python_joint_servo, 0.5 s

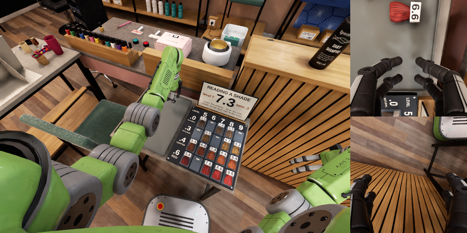R joints 48 -16 77 53 118 151 -20, 357 -504 75, 0 0 -100, 0 100 0, 126, tips 18 -74 147, 18 74 147, -18 74 147, -18 -74 147. L joints -7 34 36 32 135 127 -54, 646 123 57, 0 0 -100, 96 -29 0, 22, tips 19 19 146, 18 -19 146, -18 -19 146, -18 19 146. Torso joints 663. Base. Head 10 56. Camera 103 11 697, 54 10 -83, 18 -98 0
right.servo_j([0.841, -0.284, 1.349, 0.921, 2.057, 2.628, -0.355])
right.gripper.move(0.126)
right.move_thumb(0.018, -0.074, 0.147)
right.move_index(0.018, 0.074, 0.147)
right.move_middle(-0.018, 0.074, 0.147)
right.move_ring(-0.018, -0.074, 0.147)
left.servo_j([-0.129, 0.588, 0.624, 0.561, 2.358, 2.217, -0.949])
left.gripper.move(0.022)
left.move_thumb(0.019, 0.019, 0.146)
left.move_index(0.018, -0.019, 0.146)
left.move_middle(-0.018, -0.019, 0.146)
left.move_ring(-0.018, 0.019, 0.146)
torso.move(0.663)
base.move(0.000, 0.000, 0.000)
head.move(0.181, 0.982)

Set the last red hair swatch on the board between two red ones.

left.servo_j([0.020, 0.803, 0.412, 0.454, 2.458, 2.048, -1.021])
left.move_index(0.018, -0.020, 0.146)
left.move_middle(-0.018, -0.018, 0.146)
